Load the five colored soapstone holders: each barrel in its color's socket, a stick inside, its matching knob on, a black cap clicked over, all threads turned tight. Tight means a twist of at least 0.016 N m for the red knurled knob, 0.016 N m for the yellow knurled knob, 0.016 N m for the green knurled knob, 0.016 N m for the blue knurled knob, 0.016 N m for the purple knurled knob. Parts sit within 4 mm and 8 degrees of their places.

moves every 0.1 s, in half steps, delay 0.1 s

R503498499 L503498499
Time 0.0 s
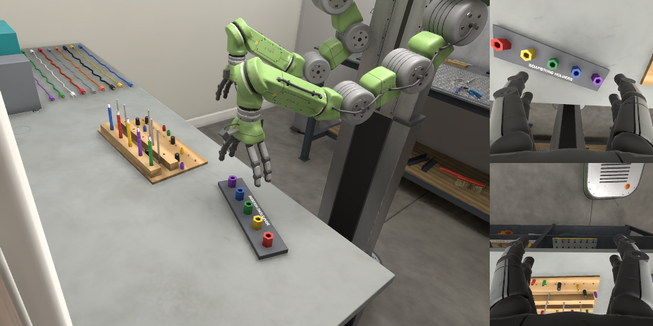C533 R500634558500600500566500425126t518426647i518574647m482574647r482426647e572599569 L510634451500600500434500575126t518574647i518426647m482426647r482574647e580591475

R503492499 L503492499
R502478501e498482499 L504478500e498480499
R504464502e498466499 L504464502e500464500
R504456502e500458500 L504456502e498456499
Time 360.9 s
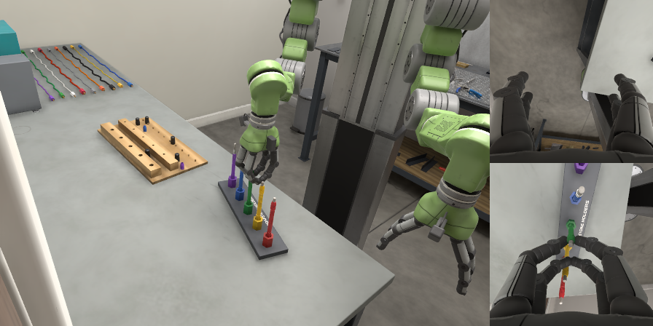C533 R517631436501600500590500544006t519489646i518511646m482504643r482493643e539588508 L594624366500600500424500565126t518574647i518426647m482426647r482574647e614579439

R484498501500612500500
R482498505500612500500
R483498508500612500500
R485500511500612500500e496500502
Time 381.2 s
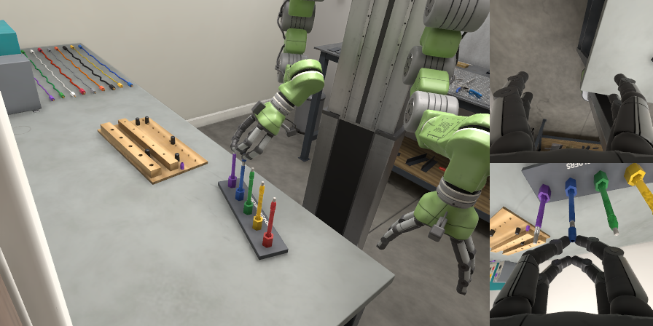C533 R506623455440579487521500402005t518492646i518513647m482506645r482494645e546591538 L594624366500600500424500565126t518574647i518426647m482426647r482574647e613580438

hold
hold
Ri500495498m500493497r500507497
Ri500494498m500492497r500508497
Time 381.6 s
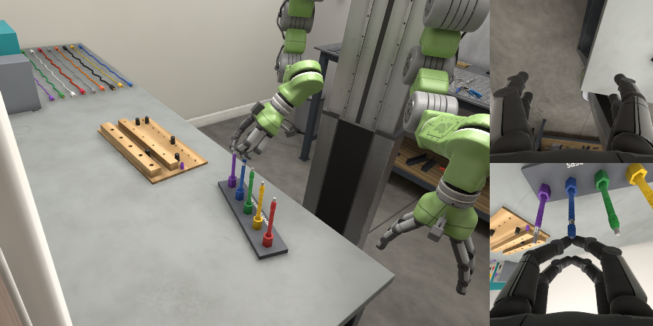C533 R505623455440579487520500402000t518494645i518509646m482506646r482494645e546591538 L594624366500600500424500565126t518574647i518426647m482426647r482574647e613580438

Rt500503499i500496499m500495498r500506498
Rt500501499i500499499m500498499r500502499
R502496504t500499500i500500499m500501500r500499500
Rt500498500i500501500m500501500
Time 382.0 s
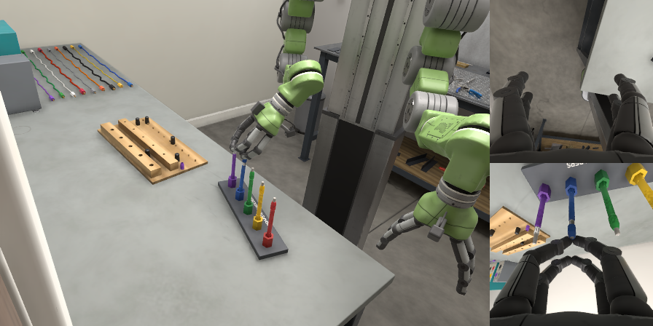C533 R505623455440579487520500402000t518494645i518510646m482506646r482494646e546591538 L594624366500600500424500565126t518574647i518426647m482426647r482574647e613580438

Rt500498500i500501500m500502500r500498500
Rt500497500i500502500m500503500r500498500
Rt500494500i500506500m500508500r500493500
Rt500492501i500509500m500509501r500491501
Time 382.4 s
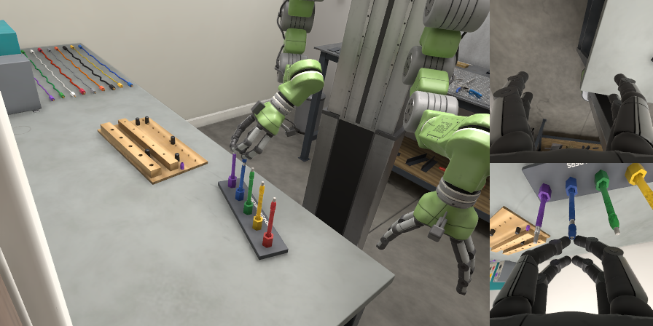C533 R506622455440579487520500402005t518491645i518512646m482508646r482492646e546591538 L594624366500600500424500565126t518574647i518426647m482426647r482574647e613580438

Rt500493501i500507501m500508501
Rt500495501i500503501r500495501
Rr500497500
Ri500499500
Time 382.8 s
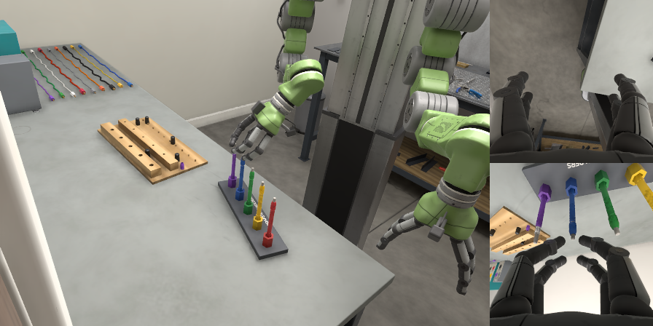C533 R506622455440579487520500402020t518483646i518519647m482517647r482483647e546591538 L594624366500600500424500565126t518574647i518426647m482426647r482574647e613580438

Rm500501500
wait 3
R497498501503484492500i500499500
R497496498504462483500
R498496499510440478500
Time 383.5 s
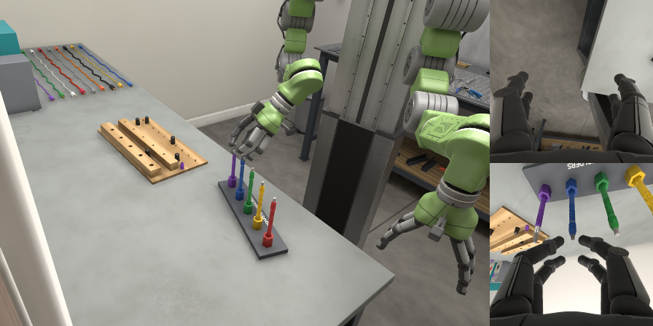C533 R505622455442581485525500403021t518482647i518519647m482518647r482482647e547591539 L594624366500600500424500565126t518574647i518426647m482426647r482574647e613580438

R499496497515420474500
R499496494520408475500
R501496491525402478500
R507498490531400483500
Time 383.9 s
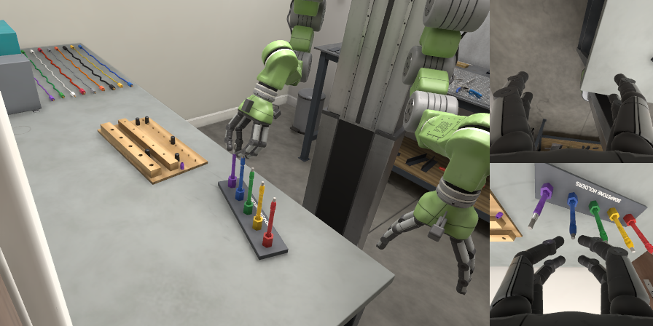C533 R506622453471591471573501432020t518482647i518518647m482518647r482482647e550589540 L594623366500600500424500565126t518574647i518426647m482426647r482574647e613580438

R510498490534400489500
R513498492534400497500
R516496499532400500500e473466448
R517494504525400505500e482478459 Le500500500
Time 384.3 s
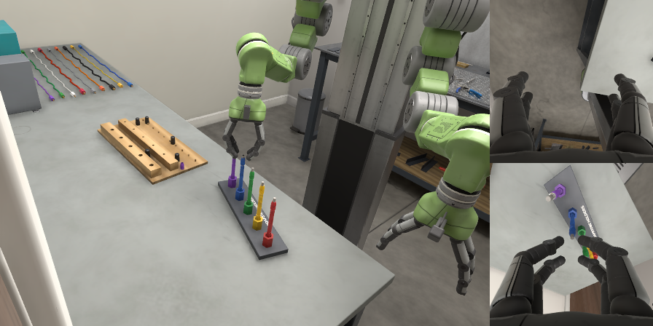C533 R508622451499599484600502500020t518482647i518518647m482518647r482482647e544582527 L594624366500600500424500565126t518574647i518426647m482426647r482574647e613580438

R515496506520400509500e491488474 Le500504500
R515500510512400508500
R513500513503398502500e504500505
R510500517502398501500e503508509
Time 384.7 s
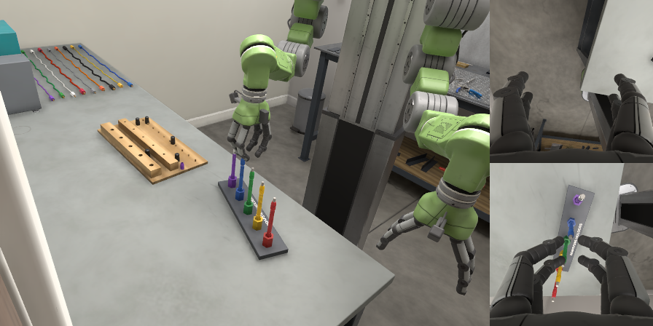C533 R512622452499600499572501569020t518482647i518518647m482518647r482482647e542578521 L594624366500600500424500565126t518574647i518426647m482426647r482574647e613580438

R506498516500400500500e505506511
R503498517500400500500e505502511
R500500517500400500500e505500511
R499500516502400501500e503502509
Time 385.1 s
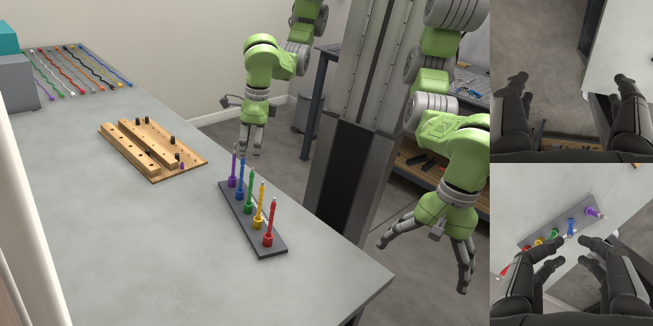C533 R513621455499600499505501600020t518482647i518518647m482518647r482482647e543579524 L594624366500600500424500565126t518574647i518426647m482426647r482574647e613580438

R496500517502402501500e503502507
R494500515500406500500e503500507
R492498512500416500500e502500504
R493500510500436500500
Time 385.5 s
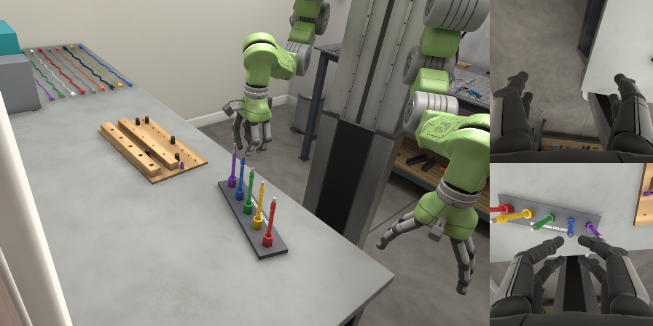C533 R512622458499600500443500582020t518482647i518518647m482518647r482482647e544579526 L594624366500600500424500565126t518574647i518426647m482426647r482574647e613580438

R495500507500458500500
R498498503500478500500
hold
hold
